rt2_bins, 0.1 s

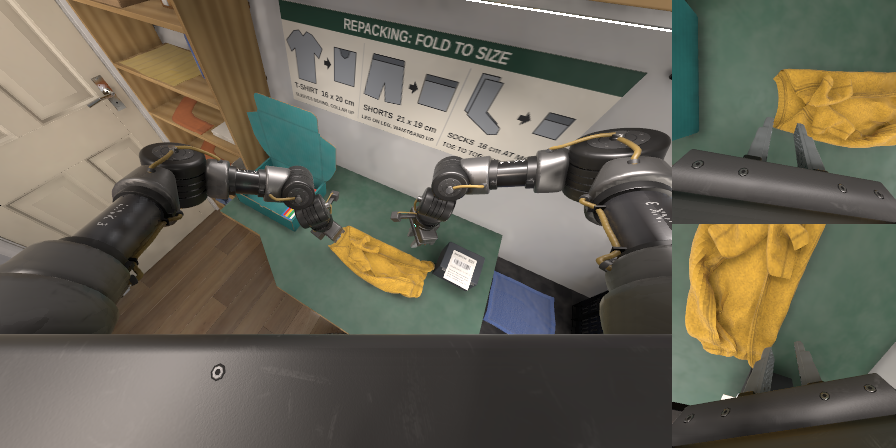R 479 -256 109, 7 -2 -100, 99 11 6, 30. L 504 9 108, 24 -24 -94, -68 -74 2, 30. Base. Head 0 57. Camera 120 -1 765, 54 0 -84, 0 -100 0

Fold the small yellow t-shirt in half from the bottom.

0 135 134 127 128 128 136 186 128 128 125 128 130 132 186 128 128 128 128 128
